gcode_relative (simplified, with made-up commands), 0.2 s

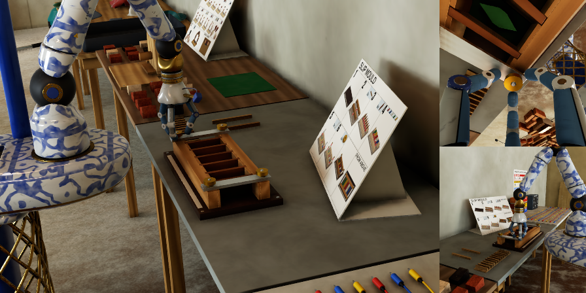R 365 145 947, 0 0 -100, -98 -19 0, 42, tips 0 -29 146, 25 15 147, -25 15 146. Base. Camera 257 -1726 1638, 11 92 -37, 99 -15 -7

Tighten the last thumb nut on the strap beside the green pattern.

G91 G1 X0.1 Y-0.6 Z-0.3 A0.0 B0.0 C-0.9 S29.2
M100 (thumb) 0.0 5.4 -0.1
M100 (index) -3.5 -2.5 0.0
M100 (middle) 3.7 -2.1 0.0
